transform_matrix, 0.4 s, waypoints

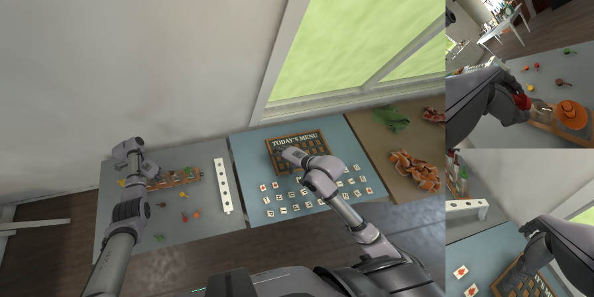R 351 -330 1092, 0 0 -100, 91 42 0, 96, tips 15 -12 123, 26 105 124, 5 106 125, -16 106 122, -40 102 103. L 449 321 954, 0 1 -100, 75 66 1, 34, tips 15 -22 124, 23 -71 126, 5 -71 125, -12 -43 56, -28 -40 51. Base. Camera 215 -11 1789, 36 -7 -93, -20 -98 0
right matrix: -0.422 0.907 0.000 0.351 0.907 0.422 0.000 -0.330 0.000 0.000 -1.000 1.092; gripper: 0.096; thumb: 0.015 -0.012 0.123; index: 0.026 0.105 0.124; middle: 0.005 0.106 0.125; ring: -0.016 0.106 0.122; little: -0.040 0.102 0.103
left matrix: -0.661 0.750 0.002 0.449 0.750 0.661 0.010 0.321 0.006 0.008 -1.000 0.954; gripper: 0.034; thumb: 0.015 -0.022 0.124; index: 0.023 -0.071 0.126; middle: 0.005 -0.071 0.125; ring: -0.012 -0.043 0.056; little: -0.028 -0.040 0.051
base: 0.000 0.000 0.000

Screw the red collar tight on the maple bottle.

right matrix: -0.422 0.907 0.000 0.350 0.907 0.422 -0.001 -0.330 0.000 0.000 -1.000 1.092
left matrix: -0.992 -0.127 -0.002 0.449 -0.127 0.992 0.003 0.321 0.001 0.003 -1.000 0.955; gripper: 0.043; thumb: 0.016 -0.017 0.124; index: 0.023 -0.075 0.126; middle: 0.005 -0.076 0.125; ring: -0.012 -0.040 0.064; little: -0.027 -0.037 0.056
